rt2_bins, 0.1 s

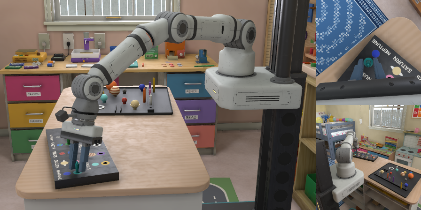R 655 538 45, 15 23 -96, 84 -54 0, 24. Base. Camera 527 1598 553, -9 -95 -30, -100 9 1

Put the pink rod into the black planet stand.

0 128 128 129 128 128 128 200 128 128 128
